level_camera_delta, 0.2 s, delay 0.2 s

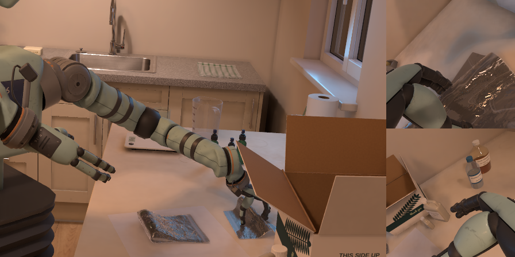R -146 343 908, 40 44 80, 76 34 -56, 81, tips 13 -10 103, 18 89 104, 3 90 105. L 223 704 1454, 1 100 0, -92 1 -38, 46, tips 12 -8 104, 18 -68 106, 4 -66 105. Camera 717, 2 30 95, 100 -8 0

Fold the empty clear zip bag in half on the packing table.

R501500500500500500500 L500504501500500500484t501495500i500502500m500500500
